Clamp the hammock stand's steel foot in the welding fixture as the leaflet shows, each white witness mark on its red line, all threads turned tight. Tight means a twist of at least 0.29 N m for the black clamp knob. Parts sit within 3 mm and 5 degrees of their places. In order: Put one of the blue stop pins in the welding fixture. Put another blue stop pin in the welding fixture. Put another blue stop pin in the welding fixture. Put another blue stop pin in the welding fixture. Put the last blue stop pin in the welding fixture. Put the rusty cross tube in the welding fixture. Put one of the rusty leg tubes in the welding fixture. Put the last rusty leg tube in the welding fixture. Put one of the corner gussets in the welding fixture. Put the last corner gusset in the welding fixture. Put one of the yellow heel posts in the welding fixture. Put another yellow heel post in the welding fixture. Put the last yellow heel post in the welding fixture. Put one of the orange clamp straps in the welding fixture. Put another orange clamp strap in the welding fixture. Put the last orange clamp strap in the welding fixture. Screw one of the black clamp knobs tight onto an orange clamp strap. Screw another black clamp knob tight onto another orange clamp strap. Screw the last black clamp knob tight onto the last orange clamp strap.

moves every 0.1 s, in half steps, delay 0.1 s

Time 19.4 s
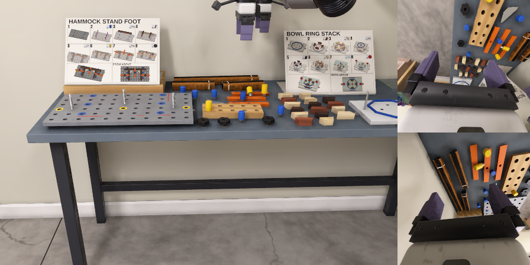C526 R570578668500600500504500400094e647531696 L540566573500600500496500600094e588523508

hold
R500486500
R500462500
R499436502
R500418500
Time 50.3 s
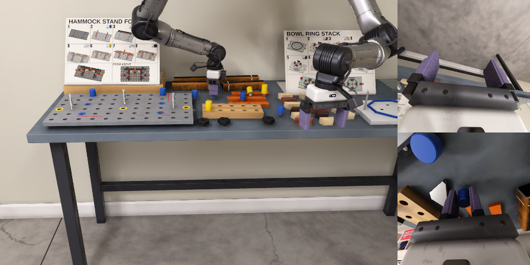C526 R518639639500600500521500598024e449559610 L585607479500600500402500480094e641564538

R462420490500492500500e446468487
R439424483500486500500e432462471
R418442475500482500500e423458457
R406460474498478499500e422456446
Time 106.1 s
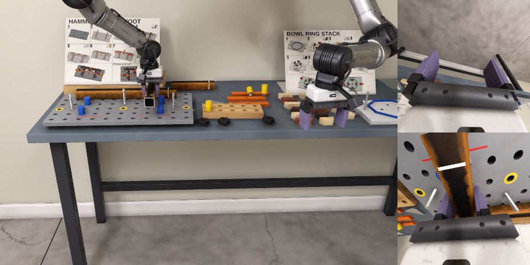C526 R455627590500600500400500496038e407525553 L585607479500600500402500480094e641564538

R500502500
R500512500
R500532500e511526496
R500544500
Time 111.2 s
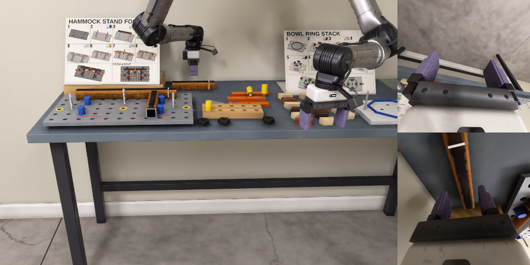C526 R494631675500600500504500400056e455566606 L585607479500600500402500480094e641564538

hold
hold
R501510498
R501520498
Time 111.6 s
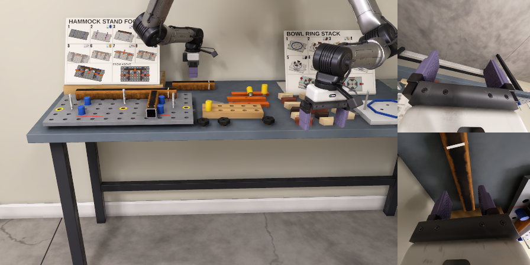C526 R494632675500600500504500400056e455566606 L584607479500600500402500480094e641564538

R501522498
R503518499501500498500
R502516501
R500516500
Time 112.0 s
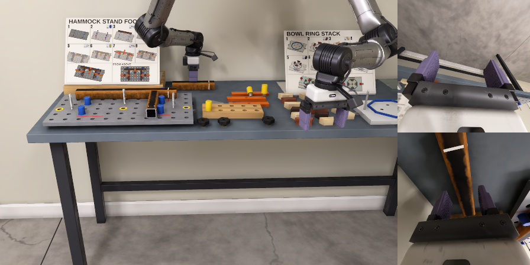C526 R494637675500600500504500400056e457567606 L584607479500600500402500480094e641564538

R500520500
R500526500
R500530500
R500530500
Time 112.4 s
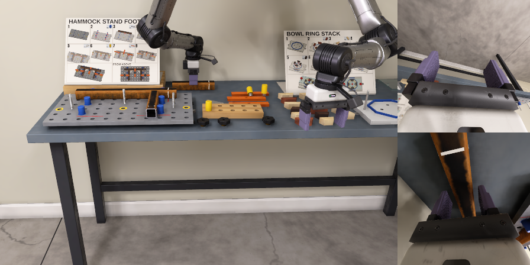C526 R494642675500600500504500400056e459568606 L584607479500600500402500480094e641564538

R500524500
R501518498
R500510500
hold
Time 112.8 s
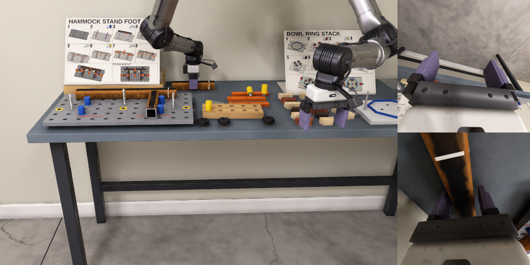C526 R494646674500600500504500400056e461568607 L584607479500600500402500480094e641564538

hold
R500500500500500500460
R500500500500500500460
R500500500500500500460
hold
R500500500500500500460
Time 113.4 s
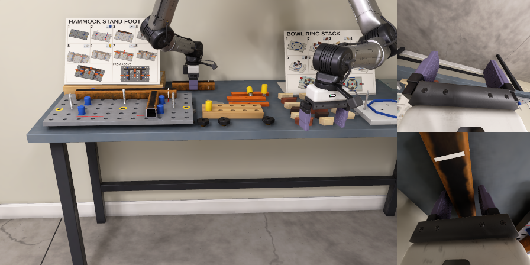C526 R494646675500600500504500400049e462568607 L584607479500600500402500480094e641564538

R500500500500500500460
R500500500500500500462
hold
R500496500
R500474500
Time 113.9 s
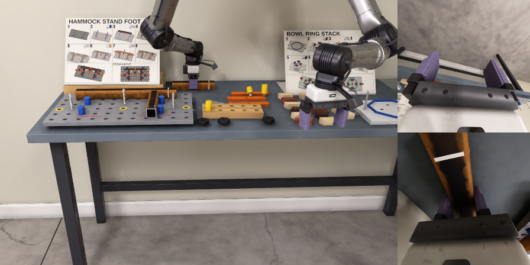C526 R494646675500600500504500400038e461568607 L584607479500600500402500480094e641564538

R500446500
R499416502
R499394497
R501386489
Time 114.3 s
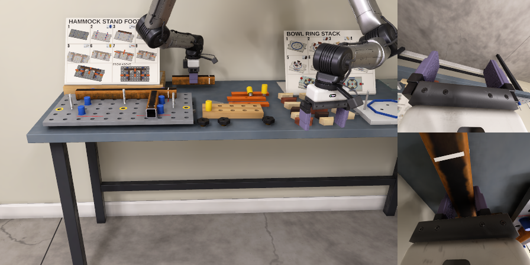C526 R495636674500600500504500400038e457567605 L585607479500600500402500480094e641564538

R504390478500502500500
R512414453
R516440427500506500500e470500456
R509468404498510499500e465504440
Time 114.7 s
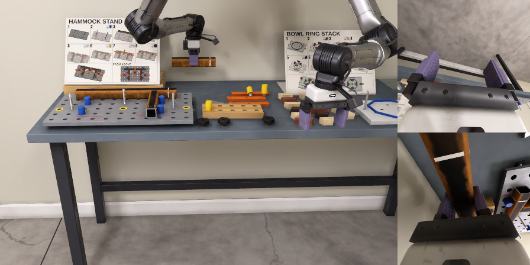C526 R496613666500600501502501400038e446563599 L584607479500600500402500480094e641564538

R495488397498516499500
R470496398499524502500
R450496406500530500500
R433498418500534500500
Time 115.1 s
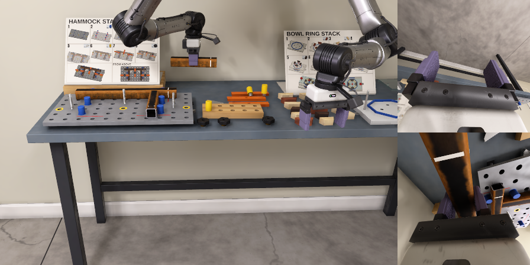C526 R493611645500600500488500401038e433560585 L585607479500600500402500480094e641564538

R421498430500536500500
R413498441500536500500
R409496449500536500500
R409496453499536502500
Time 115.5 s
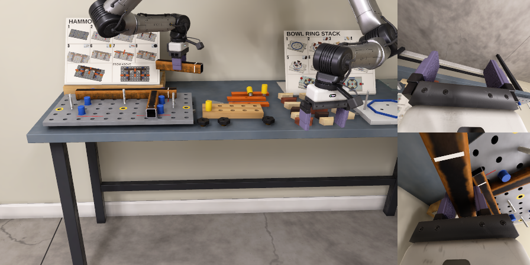C526 R476611630500600501462501408038e418545572 L584607479500600500402500480094e641564538

R409496453499538502500
R412496452500536500500
R410496451500536500500
R410496451499536502500
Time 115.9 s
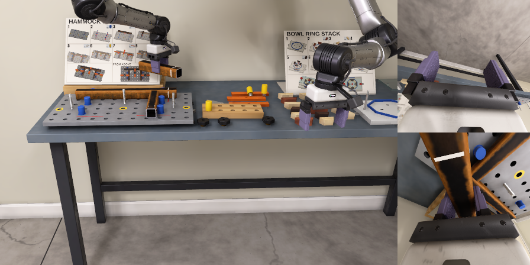C526 R456611620500600500438500422038e408528562 L585607479500600500402500480094e641564538

R408496452499536502500
R410496451500536500500
R410496451500538500500
R410496451499538502500
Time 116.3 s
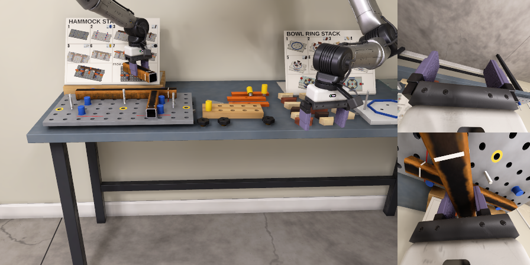C526 R439611611500600500421500439038e404516556 L585607479500600500402500480094e641564538

R409496453499536502500
R409496453500536500500
R408496452500538500500
R410500451500538500500
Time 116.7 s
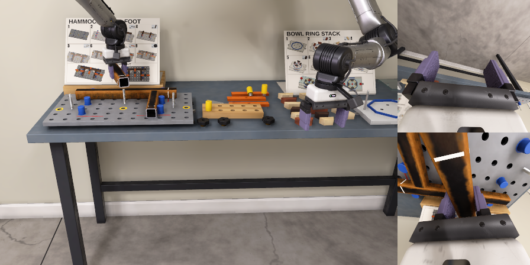C526 R417611600500600500406500467038e402500550 L585607479500600500402500480094e641564538

R414510453499536502500
R428538460499530502500
R447562472500522500500
R472566484500512500500
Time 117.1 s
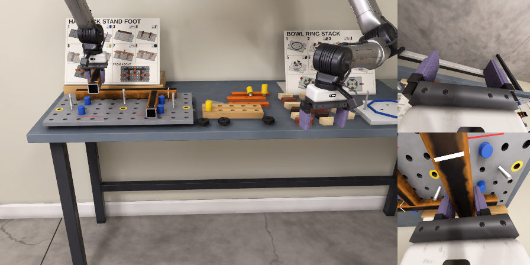C526 R400617591500600500400500491038e402502550 L584607479500600500402500480094e641564538

R489548495499506502500
R498524499
R500506500500500500500
hold
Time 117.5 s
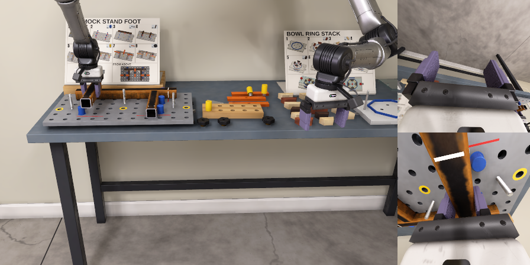C526 R398627590500600500400500495038e403508551 L585607479500600500402500480094e641564538

hold
R499500502
R498508504500502500500
R499528502
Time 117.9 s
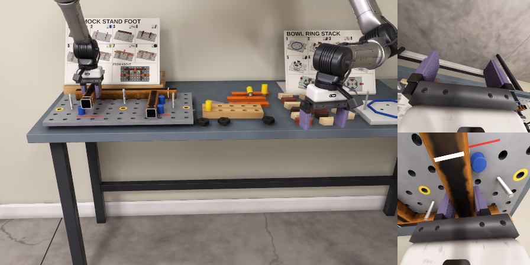C526 R397628590500600500400500495038e403510551 L585607479500600500402500480094e641564538

R500544500e511548501
R500540500e510544503
R498524499
R495508506
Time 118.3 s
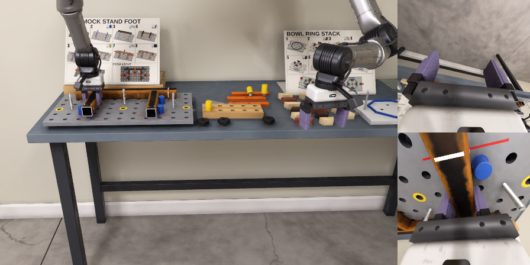C526 R398636589500600500400500496038e405517552 L585607479500600500402500480094e641564538

R493502505
R495498506
R495498506
hold
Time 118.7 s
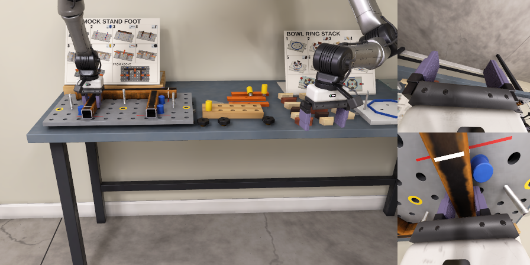C526 R397637591500600500400500496038e405519553 L585607479500600500402500480094e641564538

R497498501
hold
hold
R497500501500500500512
hold
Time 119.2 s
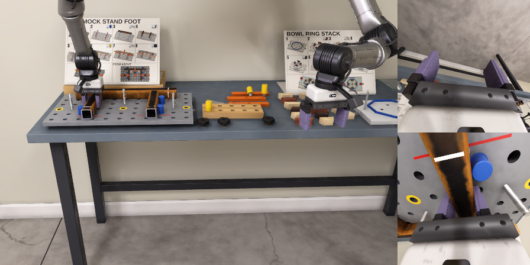C526 R397638591500600500400500496038e405520553 L585607479500600500402500480094e641564538

hold
hold
hold
hold
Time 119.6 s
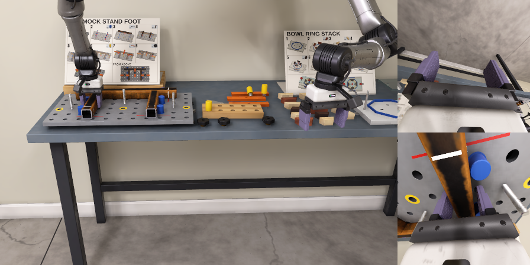C526 R396638591500600500400500496050e405520553 L584607479500600500402500480094e641564538

R501486498
R500460500
R504430502500498500500
R518408504500496500500
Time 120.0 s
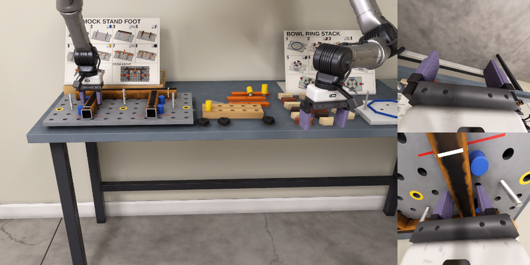C526 R397630591500600500400500495050e404512552 L584607479500600500402500480094e641564538

R541412511500490500500
R572434522501482498500
R595462529501478498500
R607484531500474500500
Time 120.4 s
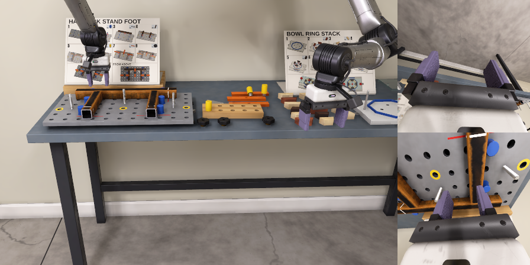C526 R407615594500600500401500486050e402501550 L584607479500600500402500480094e641564538

R611498533500474500500
R609502532501474498500
R609502532501472498500
R609500532500472500500
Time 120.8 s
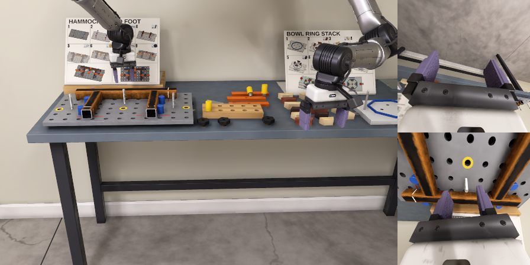C526 R434614601500600500406500465050e403510552 L584607479500600500402500480094e641564538

R609500532500474500500
R607500531498474499500e522580522
R609500532499474497500e531588522
R610502530501474498500
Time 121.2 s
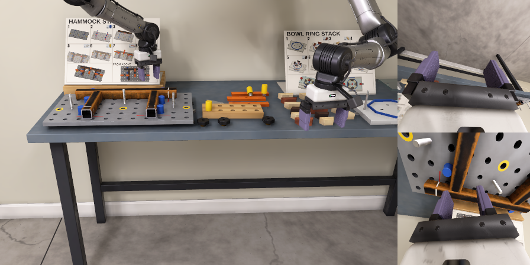C526 R458614608500600500415500447050e408527557 L584607479500600500402500480094e641564538

R610502530500472500500
R607500531500472500500
R609498532500474500500
R609500532500474500500
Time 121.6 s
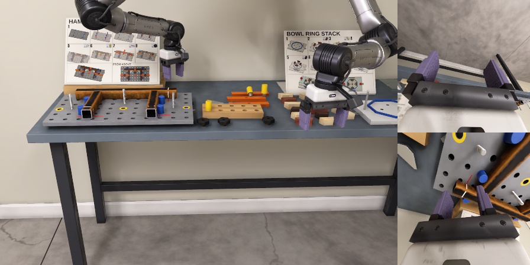C526 R478614614500600500426500433050e416542563 L584607479500600500402500480094e641564538

R607502531500474500500
R607500531500474500500
R604514529500476500500
R594540526500478500500
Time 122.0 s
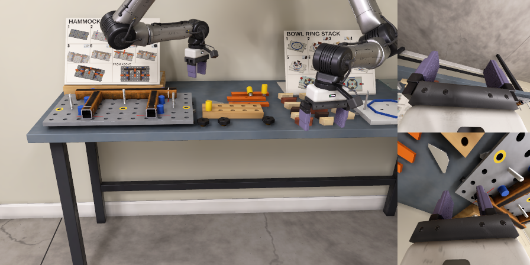C526 R502615620500600500441500419050e432561573 L584607479500600500402500480094e641564538

R573566520500482500500
R545588513500488500500
R521590506
R508570502
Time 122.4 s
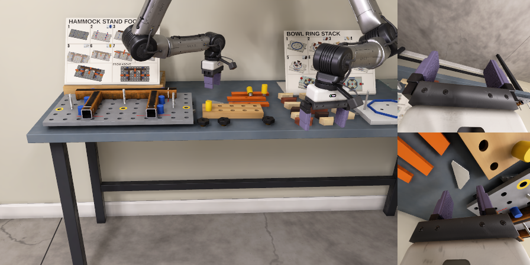C526 R516632624500600499451499413050e451573577 L585607479500600500402500480094e641564538

R503544499501500498500
R498518499
hold
hold
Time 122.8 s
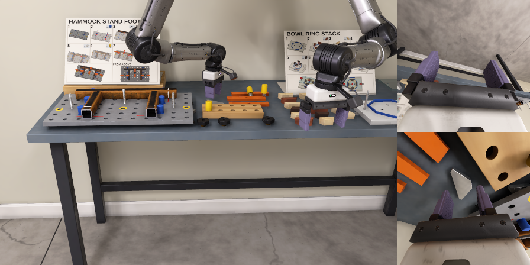C526 R516638624500600500451500413050e452574576 L584607479500600500402500480094e641564538

hold
R502510501
R503522499
R503524499
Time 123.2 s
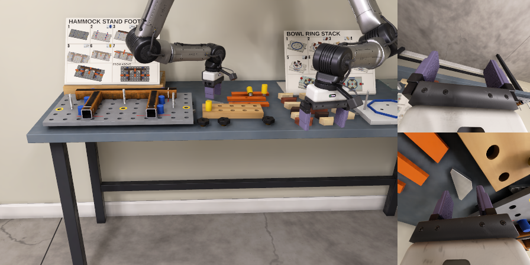C526 R516640624500600500451500413050e453574576 L584607479500600500402500480094e641564538

R503520499502500501500
R500516500
R500516500
R500518500
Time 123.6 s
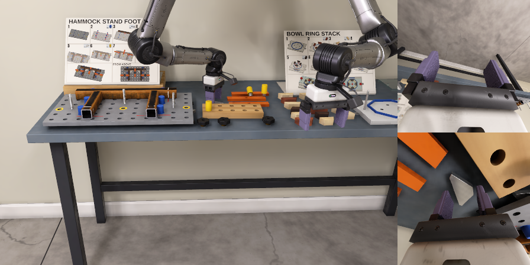C526 R517644624500600500450500413050e454575576 L584607479500600500402500480094e641564538

R500522500
R500518500
R500510500
hold
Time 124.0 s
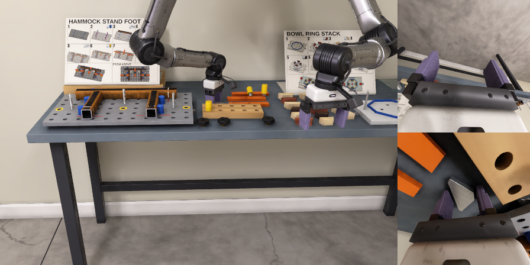C526 R517648624500600500451500413050e455575576 L584607479500600500402500480094e641564538

hold
R500500500500500500460
R500500500500500500460
R500500500500500500460
hold
R500500500500500500460
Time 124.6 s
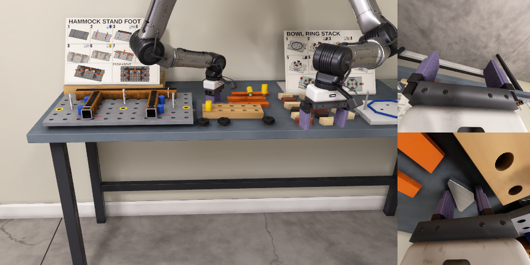C526 R517648624500600500450500413038e455576576 L584607479500600500402500480094e641564538

hold
R500496500
R500474500
R497448501e485496495
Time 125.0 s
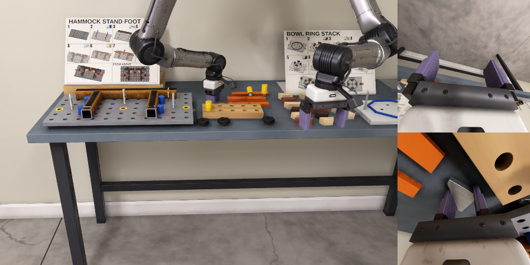C526 R517646624500600500450500413037e455575576 L585607479500600500402500480094e641564538

R493420501500504500500
R486402497498508499500
R471396495500514500500
R457404492500520500500
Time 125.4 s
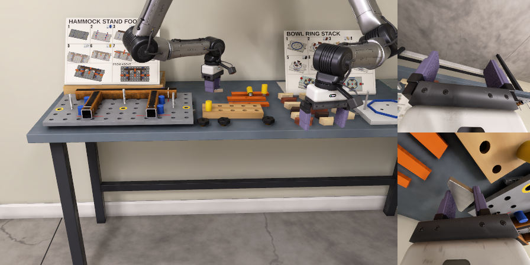C526 R515629623500600500447500415037e450573576 L585607479500600500402500480094e641564538

R441424489499528502500
R430444488499534502500
R422468486500538500500
R422486486500538500500
